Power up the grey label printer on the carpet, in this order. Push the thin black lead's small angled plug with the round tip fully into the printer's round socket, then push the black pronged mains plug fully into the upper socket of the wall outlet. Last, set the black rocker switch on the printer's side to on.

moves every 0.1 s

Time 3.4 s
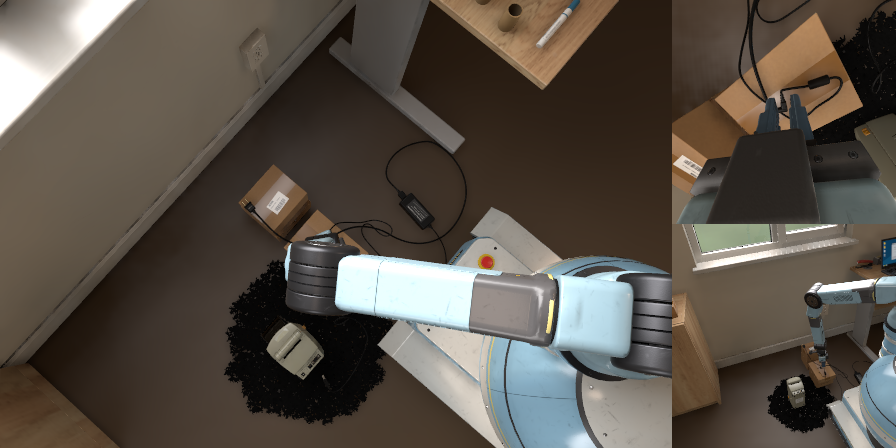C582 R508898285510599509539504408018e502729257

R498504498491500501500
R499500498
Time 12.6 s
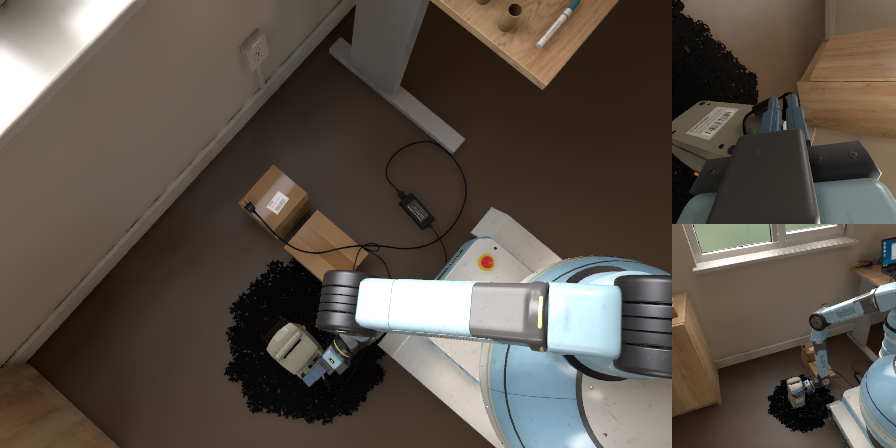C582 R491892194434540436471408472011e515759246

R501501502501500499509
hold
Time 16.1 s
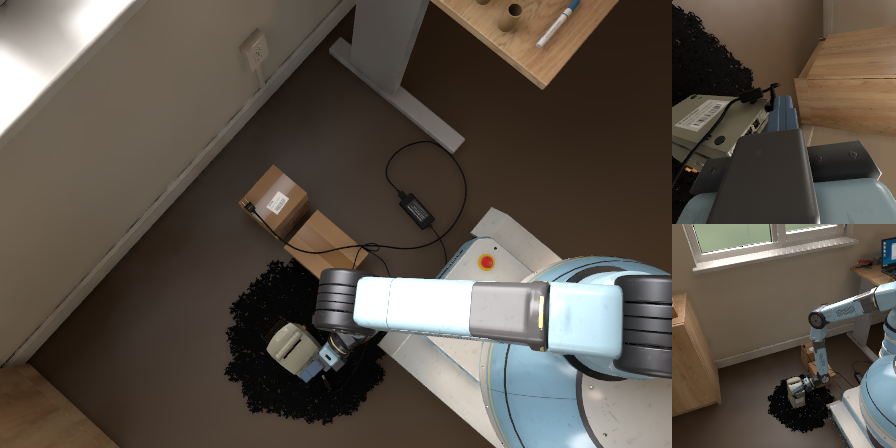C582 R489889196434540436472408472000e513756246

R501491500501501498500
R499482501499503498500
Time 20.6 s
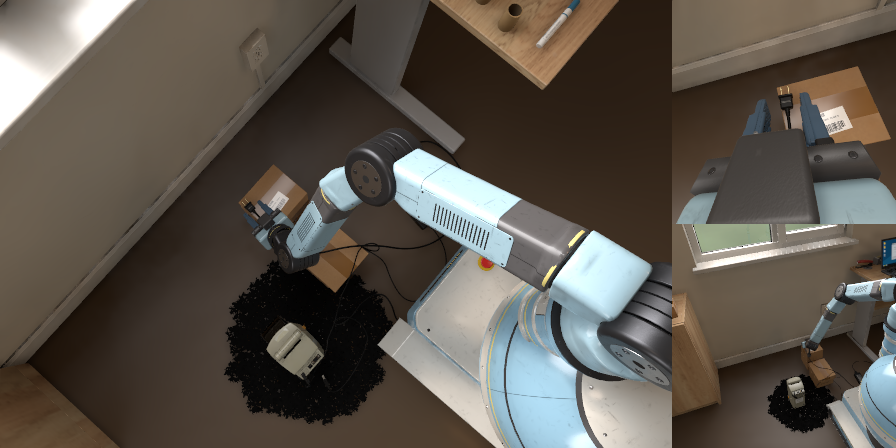C582 R455879309446562557572500569040e531745307

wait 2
R499498500
hold
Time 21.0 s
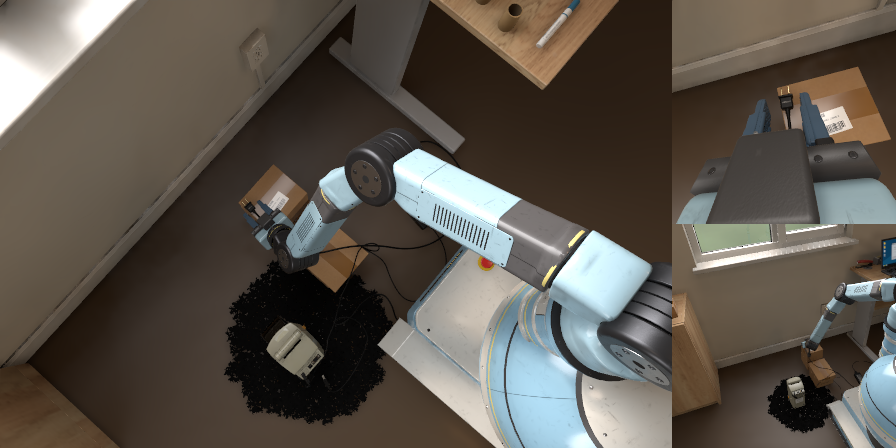C582 R454879309446562557572500569040e530745306

hold
hold
R498503503
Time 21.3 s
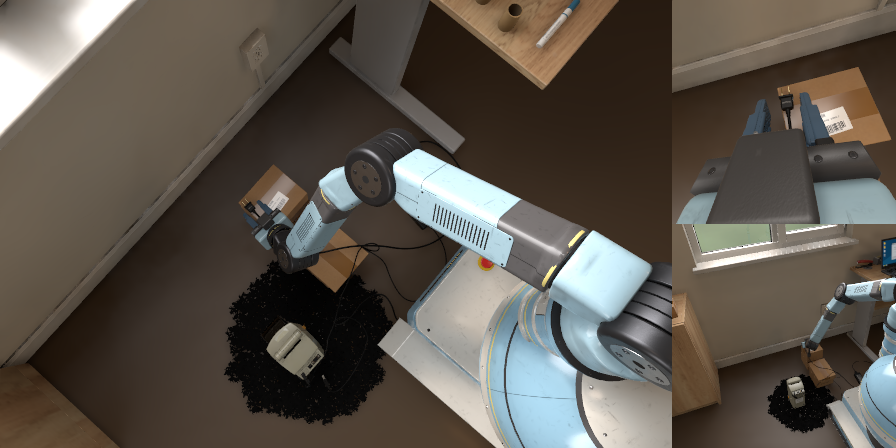C582 R454879309446562557572500569040e530745306

R495509505500500500497
R494514507e497511486
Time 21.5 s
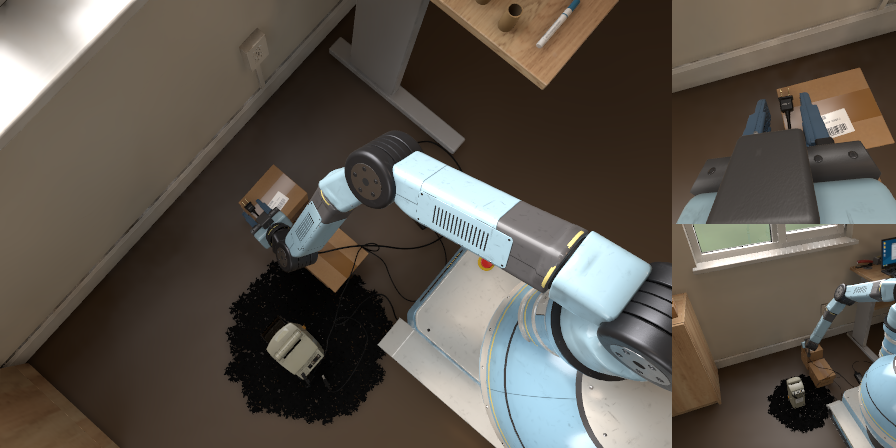C582 R454880310446561557572500569040e531747305

R494515507e493510481
R495513504e495510483
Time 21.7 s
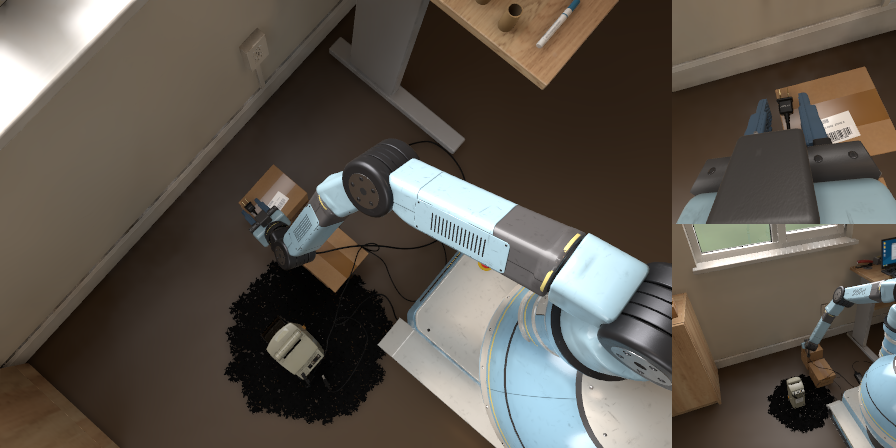C582 R452885312446562557572500569037e529749301

R497510502
R499509502
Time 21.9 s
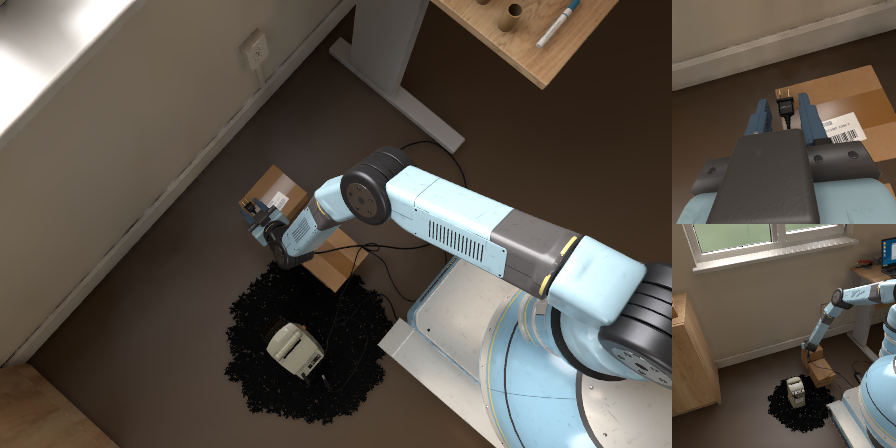C582 R451887313445562557572500569037e529751299

R500508502
R500504500
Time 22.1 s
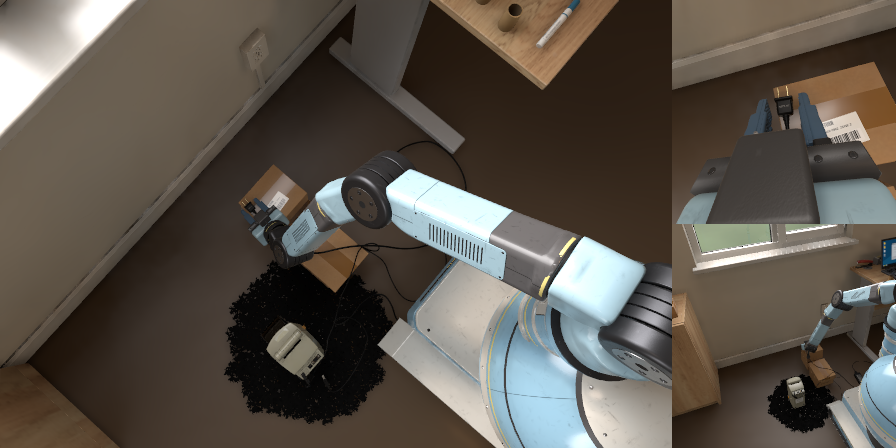C582 R451889313446562557572500569037e529753297

hold
hold
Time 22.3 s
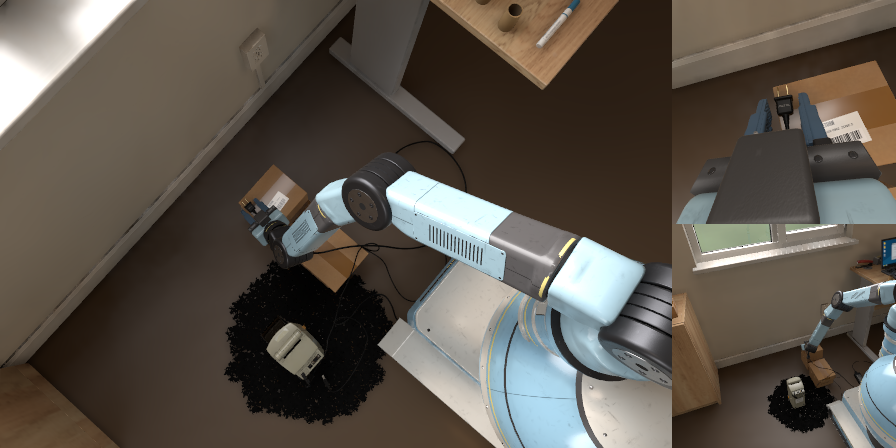C582 R451890313446562557572500569037e529754297

R500499500500500500463
hold
hold
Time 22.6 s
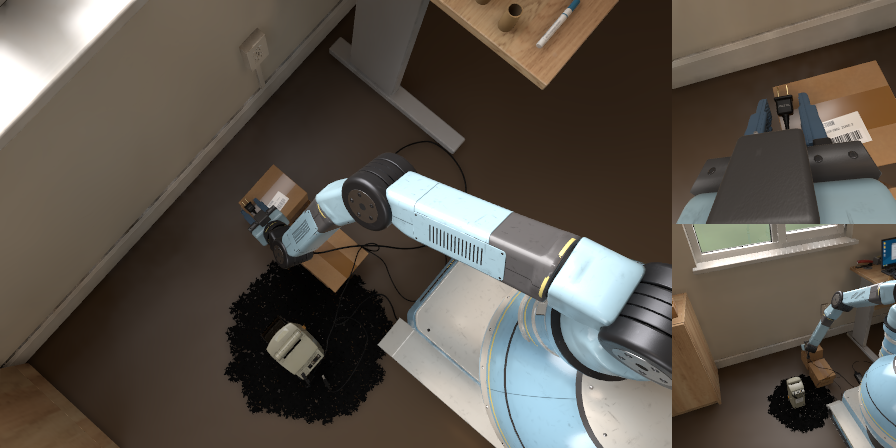C582 R451890313446562557572500569037e529754297

hold
hold
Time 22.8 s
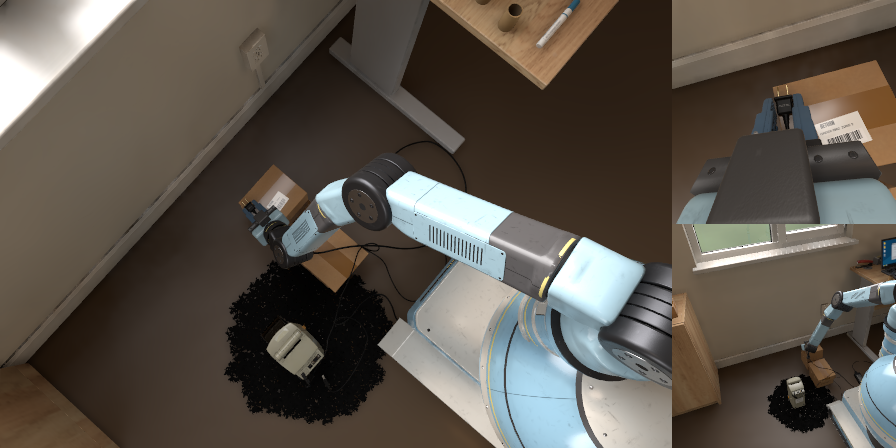C582 R451890313446562557572500569021e529754297

hold
hold
hold
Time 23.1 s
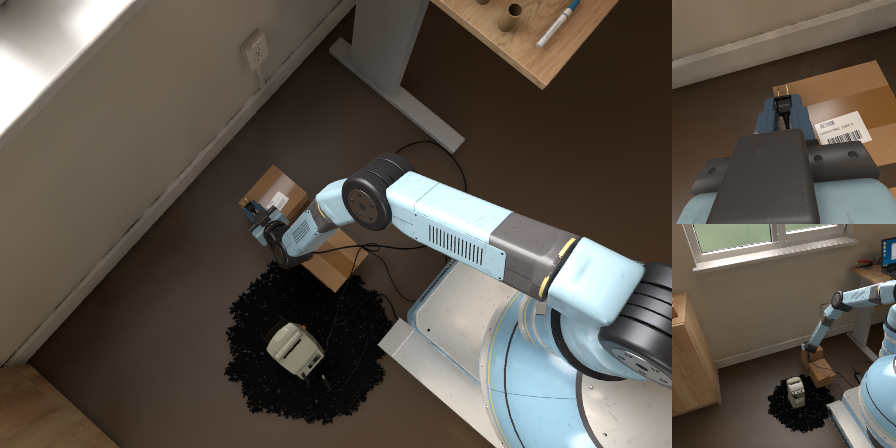C582 R451890313446562557572500569020e529754297

R502486504
R505473510
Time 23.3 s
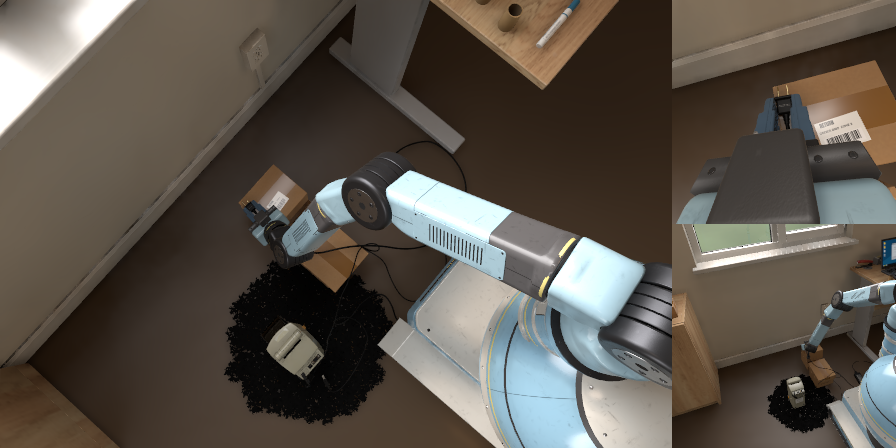C582 R451888313446562557572500569020e529752298

R508463521
R511461528500499500500
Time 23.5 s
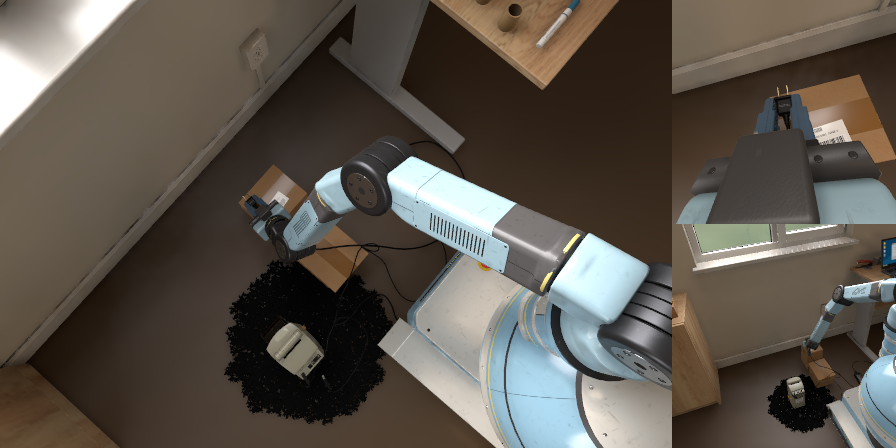C582 R453881317445562557572500569020e529744305

R514462536e509462539
R516465541500498500500e514466538
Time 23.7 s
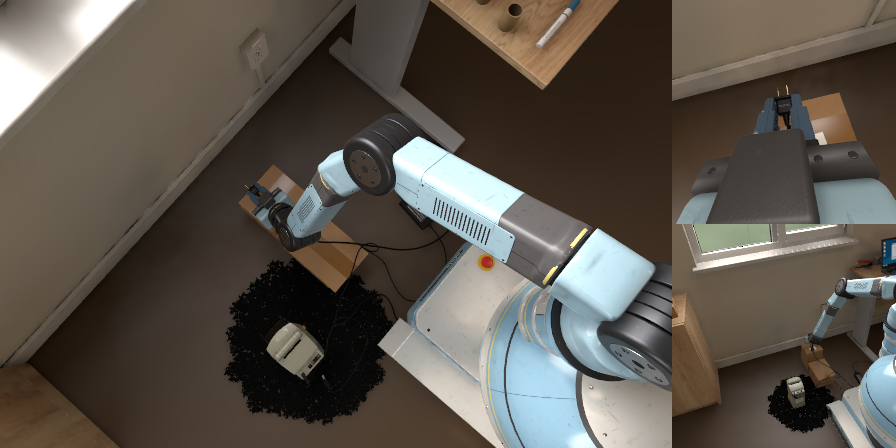C582 R455875322445562556572500570020e530736313

R517469544e516469535
R517472545501499500500e517471531
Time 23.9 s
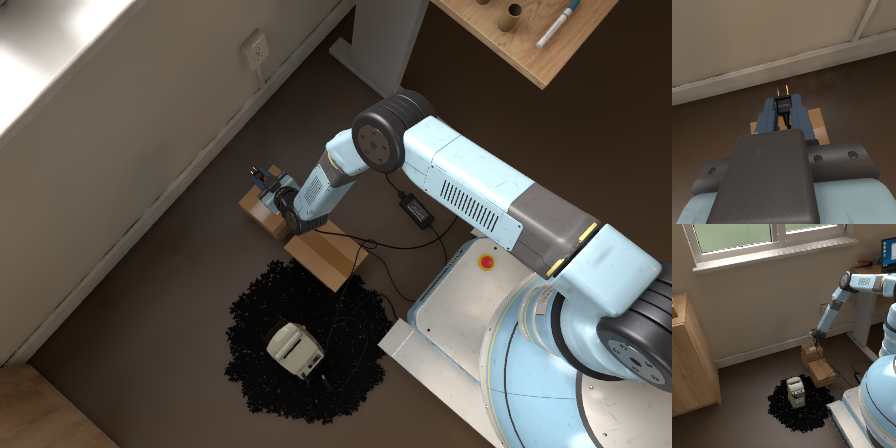C582 R459868331444562556571500571020e534729320

R517474546501499501500
R516475547
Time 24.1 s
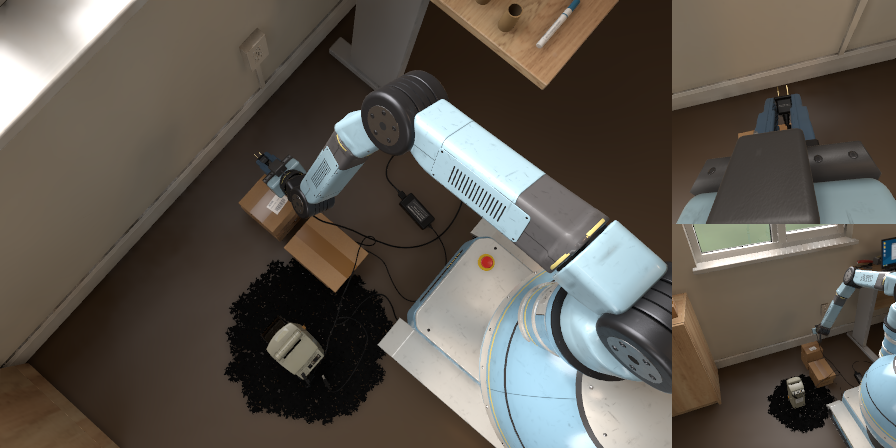C582 R463862343443561556570500571020e538724326

R516478548500499500500
R515479549500498500500
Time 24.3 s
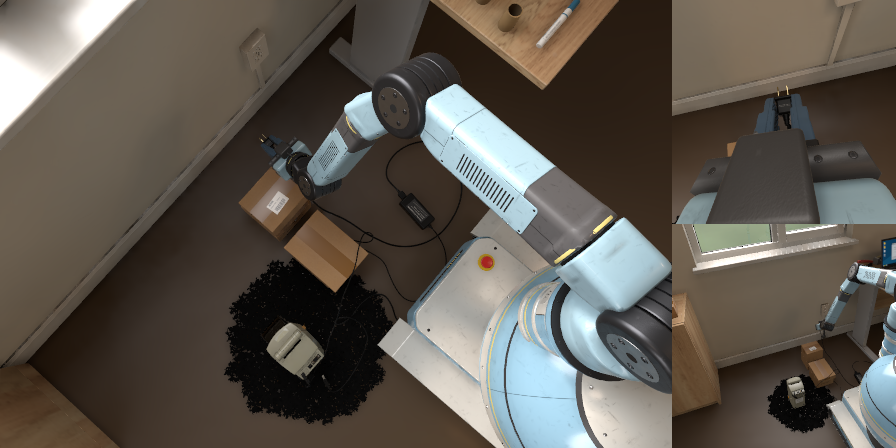C582 R467857353443561555570500572020e542719331

R514480549e524484523
R514481550500499500500e524487522
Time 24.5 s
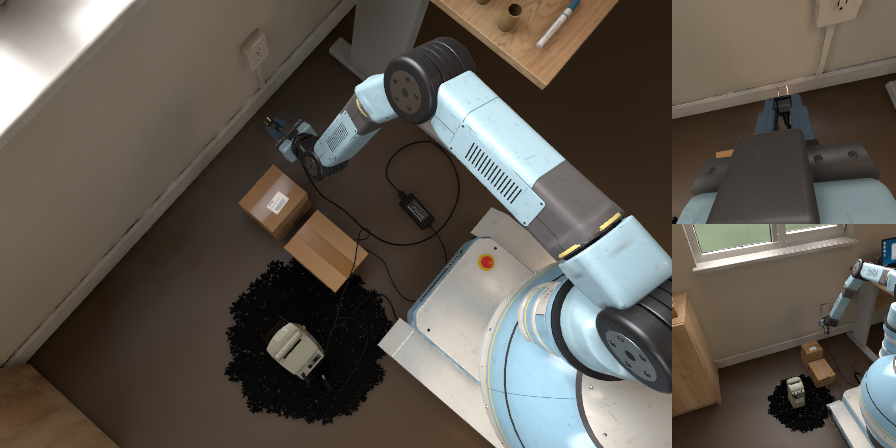C582 R470853364442561554569500573020e547715336

R511482551500499500500e522489518
R508483551501498500500e521492516
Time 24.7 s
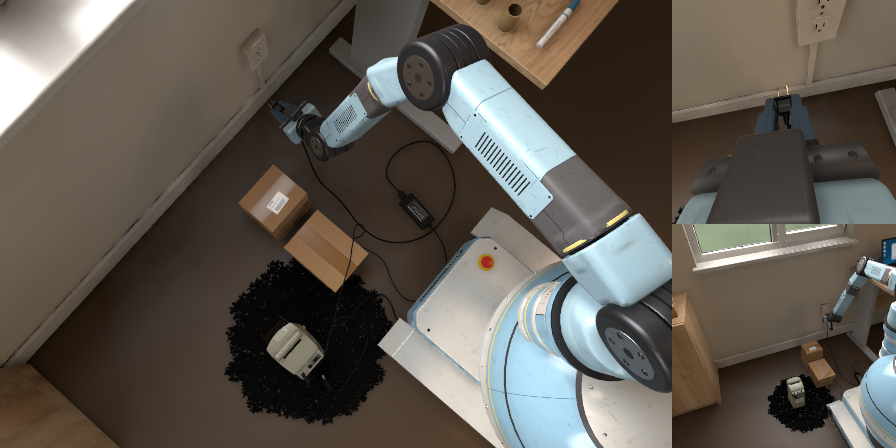C582 R472851372442561554568500573020e552712340

R504485551e519496513
R500486550500499501500e516501510
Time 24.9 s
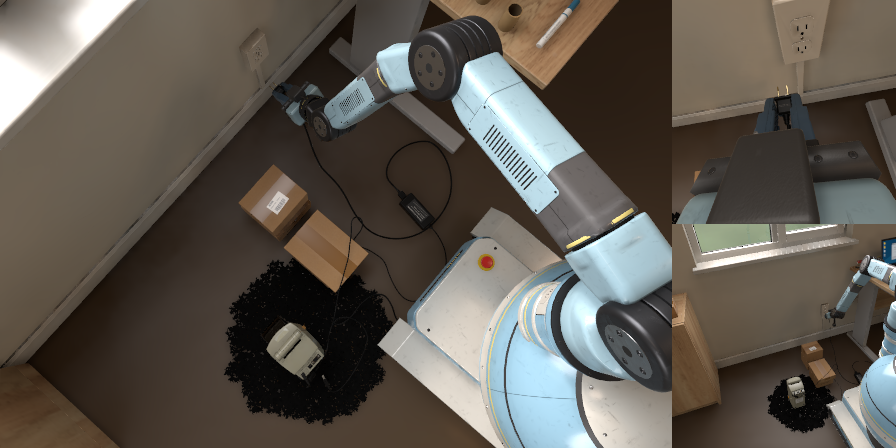C582 R474848383441560554567500574020e556711343

R494489544500499501500
R490492534
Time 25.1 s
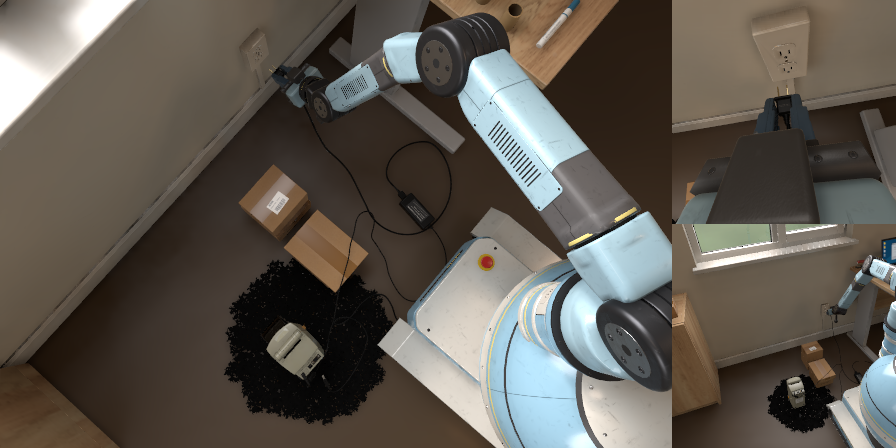C582 R473845395440560553567500574020e558712344

R492496518
R497497506
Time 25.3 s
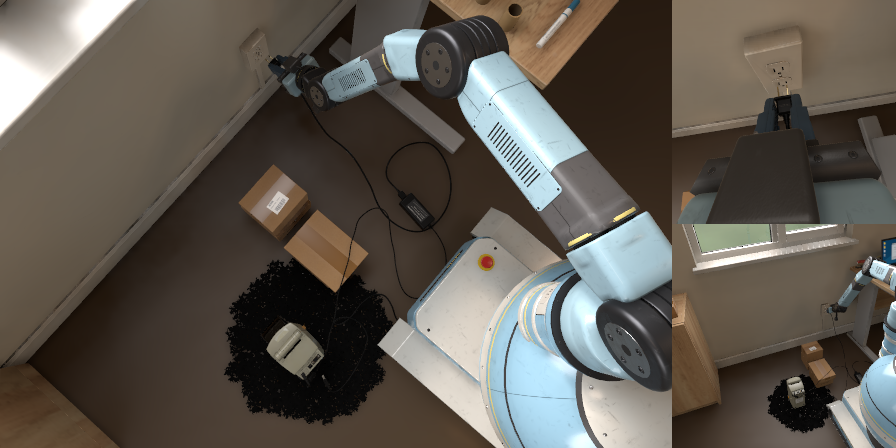C582 R471844400440560553567500575020e558714344

hold
hold
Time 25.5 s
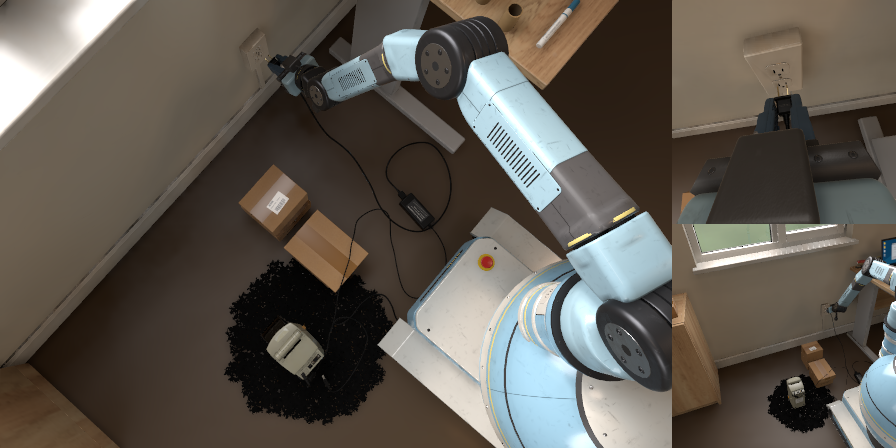C582 R471844400440560553567500575020e558714344

hold
hold
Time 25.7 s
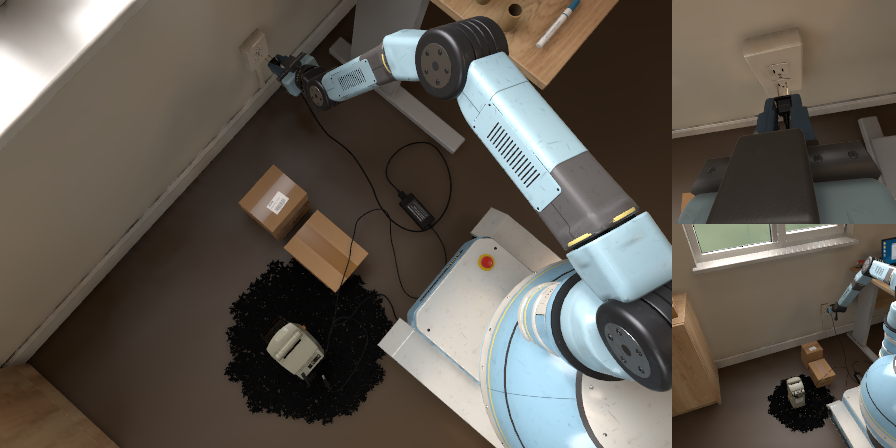C582 R471844400440560553567500575020e558714344

hold
hold
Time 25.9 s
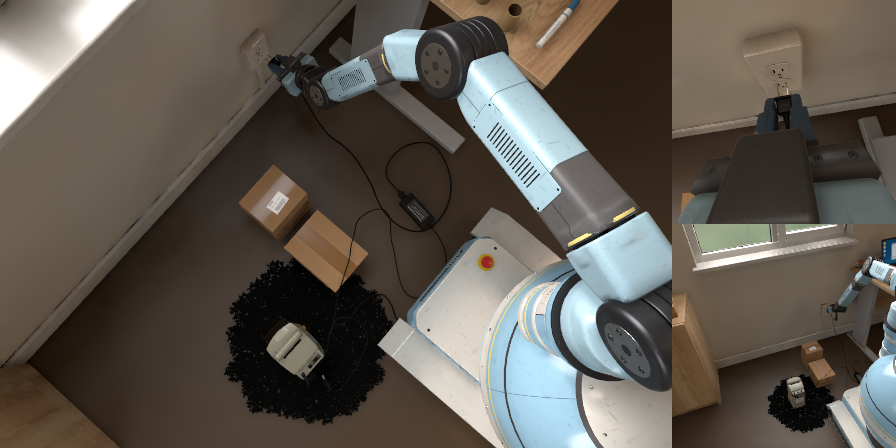C582 R471844400440560553567500575020e558714344

R500498500
R497498502
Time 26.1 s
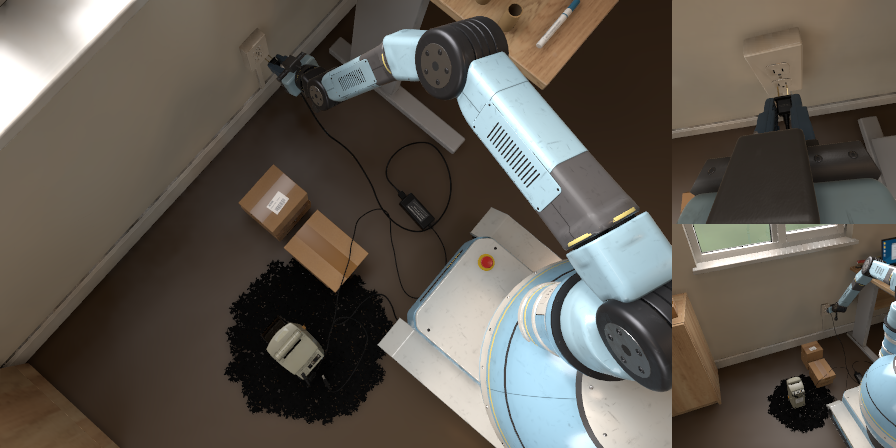C582 R471844400440560553567500575020e558714344

R493498505
R490498506500500499500
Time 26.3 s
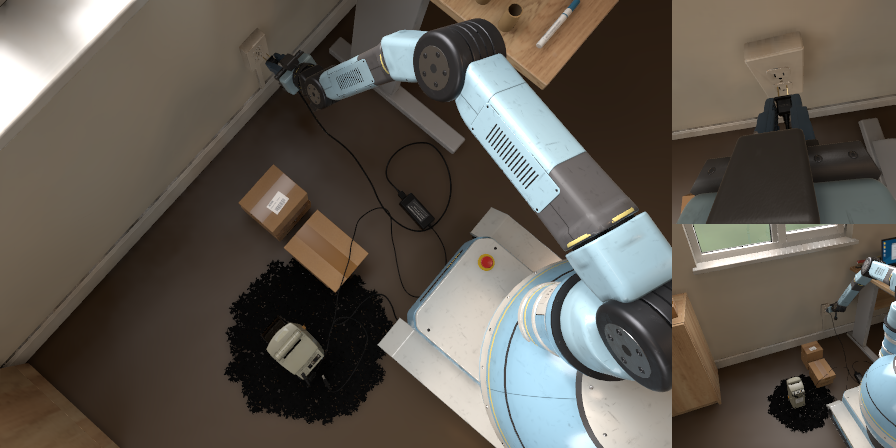C582 R469844401440560553567500575020e558715343

R489498507
R491498505
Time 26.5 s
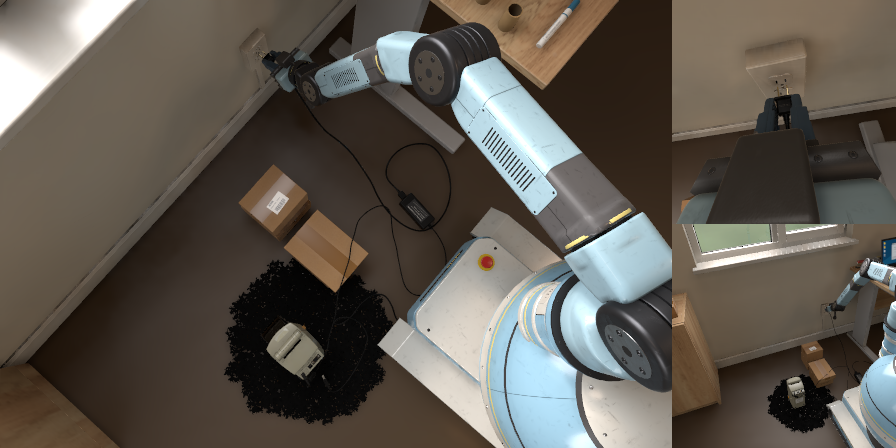C582 R468844403441560553567500575020e556716342

R495498504
R497497503
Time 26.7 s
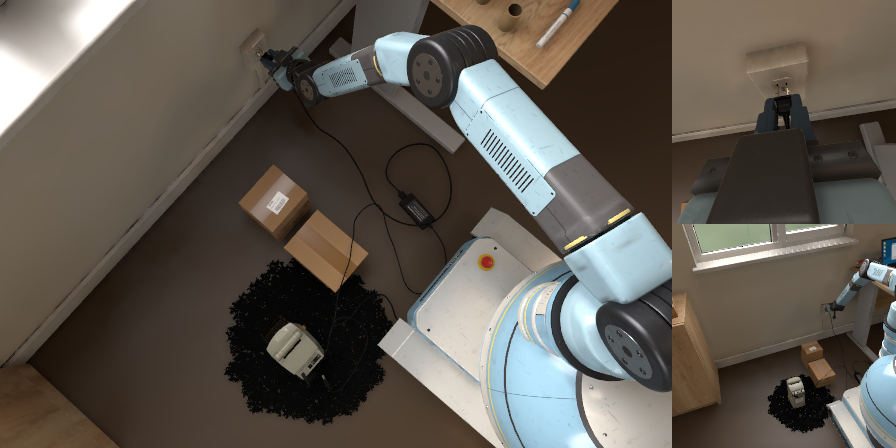C582 R466844404441560553567500575020e555716341

R497498503
R497498502
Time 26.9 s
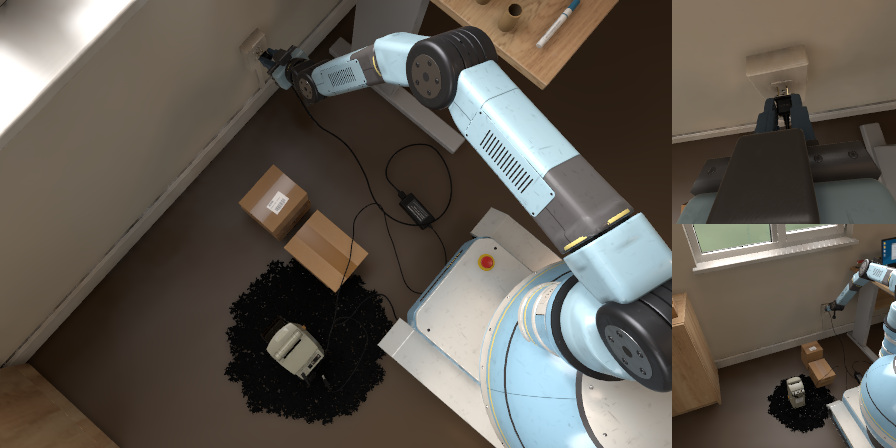C582 R465845404441560553567500575020e555717341

R497498502
hold
